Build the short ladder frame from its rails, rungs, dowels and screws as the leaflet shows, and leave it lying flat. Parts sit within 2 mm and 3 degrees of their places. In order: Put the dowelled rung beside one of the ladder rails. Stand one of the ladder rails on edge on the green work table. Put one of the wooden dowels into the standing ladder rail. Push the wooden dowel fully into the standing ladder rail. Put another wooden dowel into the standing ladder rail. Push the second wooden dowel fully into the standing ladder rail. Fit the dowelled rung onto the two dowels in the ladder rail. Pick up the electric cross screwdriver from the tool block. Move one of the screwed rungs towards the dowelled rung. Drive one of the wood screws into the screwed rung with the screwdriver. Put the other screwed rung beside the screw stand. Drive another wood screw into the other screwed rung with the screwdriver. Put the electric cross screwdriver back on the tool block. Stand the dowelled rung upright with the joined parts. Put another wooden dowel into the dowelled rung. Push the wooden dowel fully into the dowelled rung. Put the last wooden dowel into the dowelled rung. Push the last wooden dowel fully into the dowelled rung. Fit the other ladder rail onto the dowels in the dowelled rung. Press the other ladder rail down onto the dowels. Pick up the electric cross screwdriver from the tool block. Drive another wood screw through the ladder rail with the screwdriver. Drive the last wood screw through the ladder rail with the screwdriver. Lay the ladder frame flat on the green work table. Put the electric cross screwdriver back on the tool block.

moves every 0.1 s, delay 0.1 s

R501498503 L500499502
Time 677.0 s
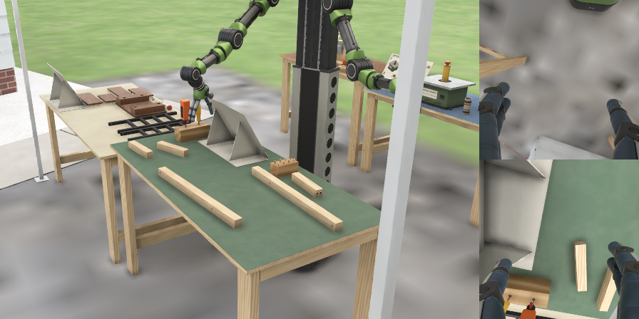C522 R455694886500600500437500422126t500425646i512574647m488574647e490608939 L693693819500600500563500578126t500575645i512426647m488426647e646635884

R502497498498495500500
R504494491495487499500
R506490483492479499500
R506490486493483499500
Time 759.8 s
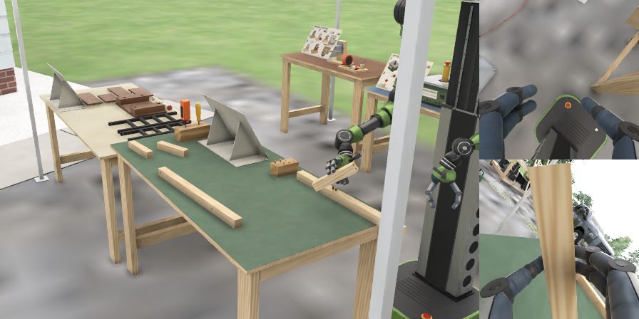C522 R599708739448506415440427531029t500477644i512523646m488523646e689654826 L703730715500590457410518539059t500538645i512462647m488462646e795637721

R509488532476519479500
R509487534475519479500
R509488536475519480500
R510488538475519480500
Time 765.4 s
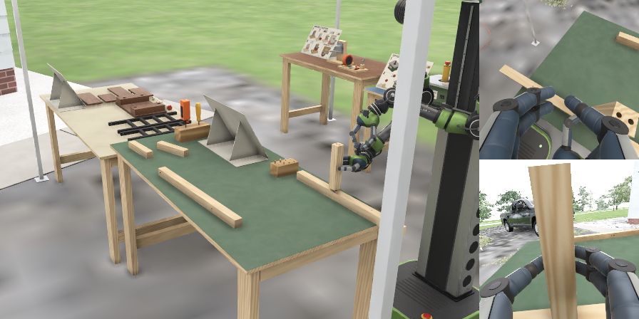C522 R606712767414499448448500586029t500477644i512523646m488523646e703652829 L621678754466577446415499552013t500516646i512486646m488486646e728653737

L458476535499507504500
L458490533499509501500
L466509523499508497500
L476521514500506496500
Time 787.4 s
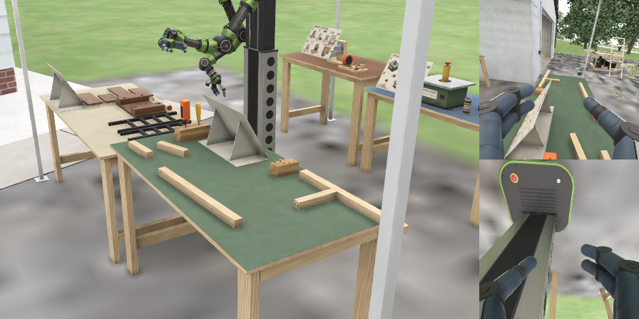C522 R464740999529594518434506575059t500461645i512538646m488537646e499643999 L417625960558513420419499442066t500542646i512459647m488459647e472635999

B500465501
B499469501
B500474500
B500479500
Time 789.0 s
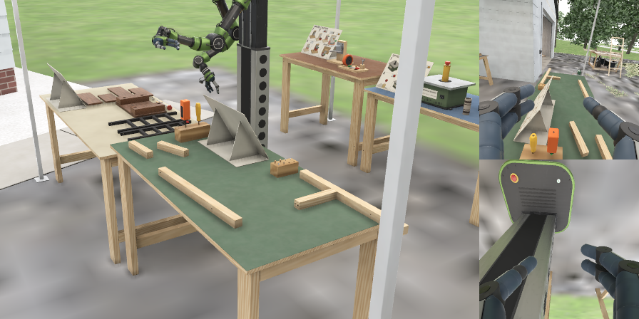C522 R454740999529594518434506575059t500461645i512538646m488537646e489643999 L407626975558513420419499441066t500542646i512459647m488459647e463635999

R501513500e500514500 L501513500e499514500
R500518501e500519500 L501517500e499518500
R500523501e500523500 L501522501e499522500
R500527501e499526499 L501526501e500525500
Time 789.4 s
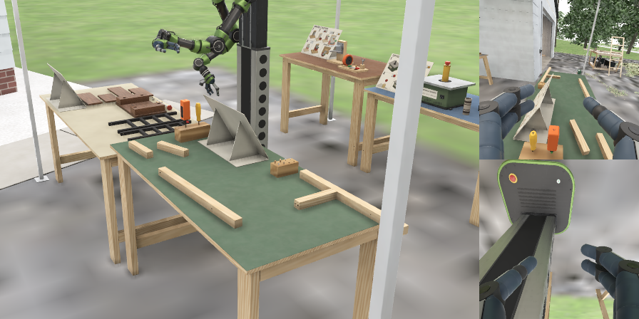C522 R454746999529594518434506575059t500461645i512538646m488537646e489649999 L407632974558514420419499441066t500542646i512459647m488459647e463641999

R501531500e497527499 L501531501e500526500
R501530500e497527499 L501530501e500526500
R501528500e498526500 L501528501e500526500
R500525500e500526500 L501524501e500525500
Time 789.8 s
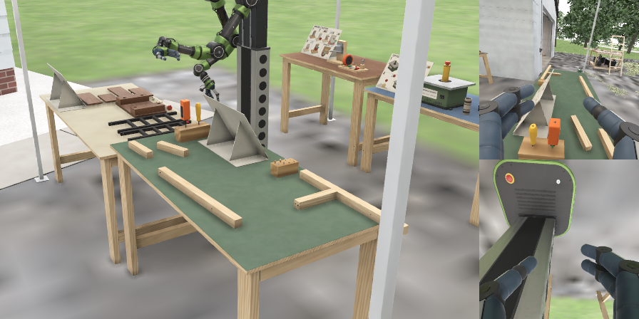C522 R454757999529594518434506575059t500461645i512538646m488537646e489658999 L407642975558513420419500441066t500542646i512459647m488459647e463650999

R500525500e500526500 L501524501e499525500
R500525501e500526500 L501525501e499525500
R501525501e500526500 L501524501e499525500
R501526501e500526500 L501525500e499525500
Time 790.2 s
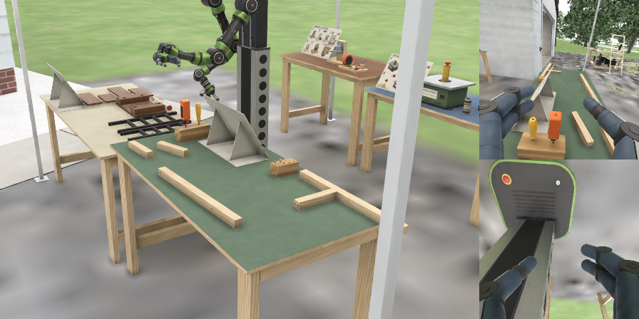C522 R454765999529594518434506575059t500461645i512538646m488537646e489667999 L407651975558513420419499441066t500542646i512459647m488459647e463659999

R501525500e500526500 L501524500e499525499
R500526500e499526500 L501525500e500526500
R500525500e500526500 L501524501e500526500
R501527500e499527500 L501526501e500526500
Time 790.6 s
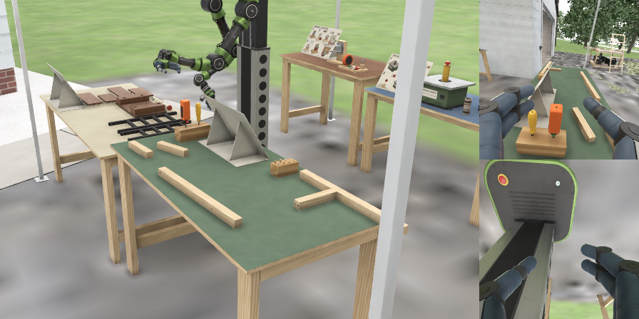C522 R454774999529594518434506575059t500461645i512538646m488537646e489676999 L407660975558513420419499441066t500542646i512459647m488459647e463668999

R501526500e500526500 L501525501e500526500
R501525501e500526500 L501525501e499526500
R500525501e500526499 L501525501e500526500
R501525501e500526500 L501525501e499525500
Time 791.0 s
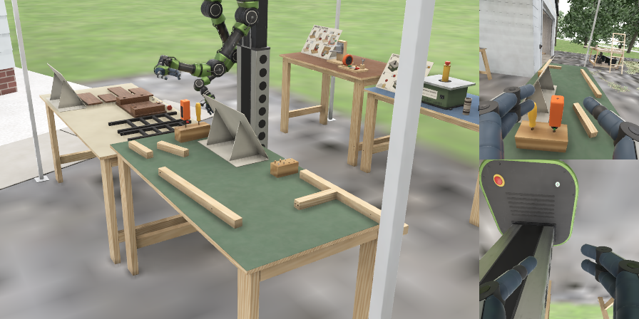C522 R454783999529594518434506575059t500461645i512538646m488537646e489685999 L407669975558513420419499441066t500542646i512459647m488459647e463677999

R500526500e499526500 L501526500e500525500
R500525500e499526500 L501524500e499525500
R500526500e499526500 L501525500e499525500
R501526500e500526500 L501524501e500525500
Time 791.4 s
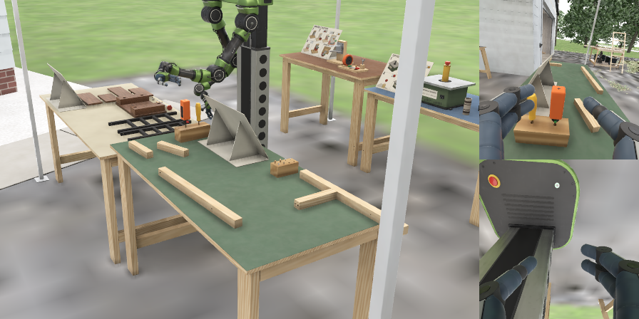C522 R454792999529594518434506575059t500461645i512538646m488537646e489694999 L407678975558513420419499441066t500542646i512459647m488459647e463686999

R501526500e500526500 L501525501e500525500
R501525501e500526500 L501524501e500525500
R500524501e501525500 L501524501e499525500
R500524501e501525500 L501524501e499525500
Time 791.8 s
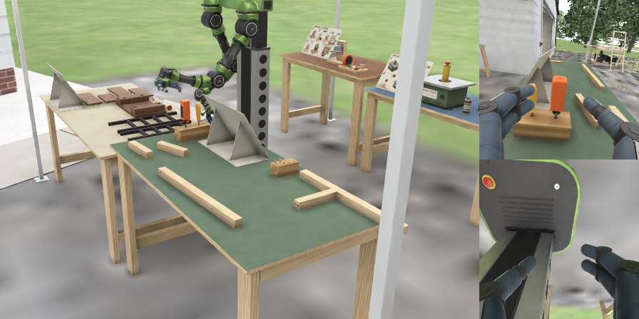C522 R454801999529594518434506575059t500461645i512538646m488537646e489703999 L407687975558513420419499441066t500542646i512459647m488459647e463695999

R500525500e500526500 L501525501e499525500
R501525500e500526500 L501525500e499525500
R501526500e499526500 L501525500e499525500
R501524500e500525500 L501523500e499525499
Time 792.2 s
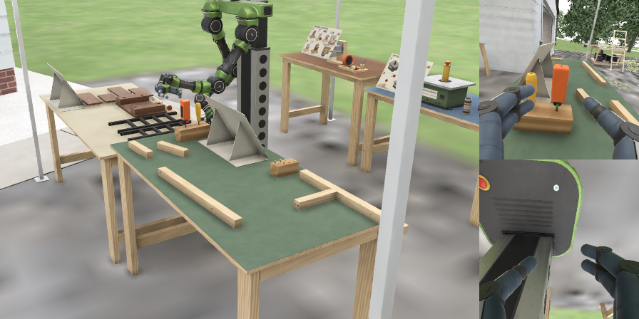C522 R454810999529594518434506575059t500461645i512538646m488537646e489712999 L407696975558513420419499441066t500542646i512459647m488459647e463704999

R500522500e501525501 L501521501e499525499
R500517500e503523501 L501516501e498523499
R500512501e502517501 L501512501e499517499
R501507501
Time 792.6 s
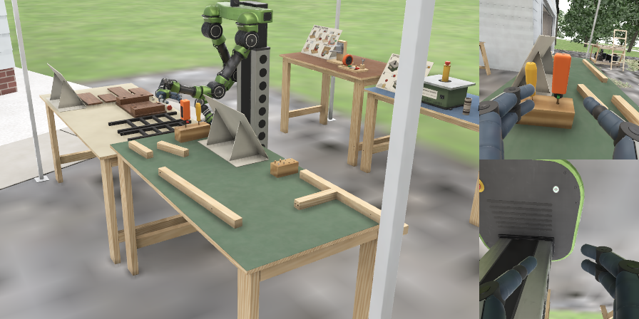C522 R454817999529594518434506575059t500461645i512538646m488537646e489720999 L407702975558513420419499441066t500542646i512459647m488459647e463712999

hold
hold
hold
R500500500 L501501499
L505502492
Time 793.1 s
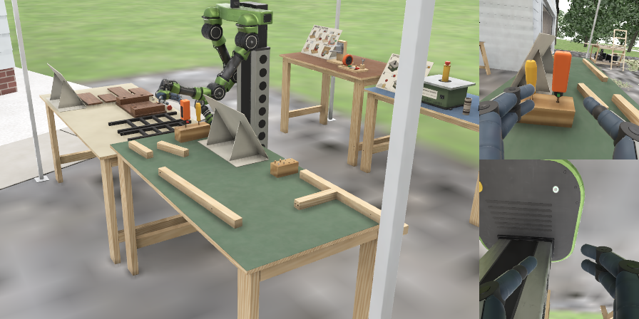C522 R454817999529594518434506575059t500461645i512538646m488537646e489720999 L407703975558513420419499441066t500542646i512459647m488459647e463713999

L510503484
L517505474500501500500
L522507468
L522507469501502500500
